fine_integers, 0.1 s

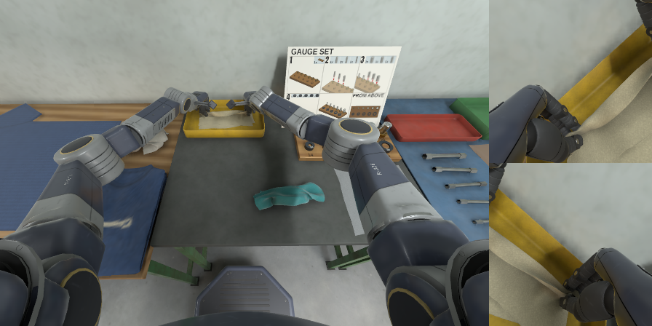R 773 -14 34, 23 5 -97, 96 17 24, 0, tips 15 40 125, 22 51 126, 4 49 126, -12 47 122, -28 49 109. L 774 170 33, 24 -5 -97, -96 17 -24, 0, tips 16 -36 125, 22 -50 126, 3 -51 125, -13 -47 122, -28 -49 109. Base. Head 0 54. Camera 108 1 582, 58 0 -82, 0 -100 0
77321,-1449,3428,19125,22855,2853,0,1533,3975,12467,2213,5149,12603,409,4879,12555,-1236,4664,12178,-2764,4914,10933,77406,16961,3254,-19104,22878,-2921,0,1605,-3629,12468,2193,-5034,12561,341,-5126,12515,-1274,-4674,12184,-2790,-4852,10948,0,0,0,9,9498

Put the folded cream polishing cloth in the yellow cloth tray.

78150,-1519,2916,19120,22835,3026,0,1689,6117,11620,1995,3722,12085,465,4302,12272,-1236,4659,12179,-2745,4970,10930,78160,17036,2741,-19020,22811,-2900,0,1672,-5595,11724,2000,-3875,12072,406,-4673,12292,-1269,-4661,12178,-2781,-4849,10948,0,-1,0,6,9496
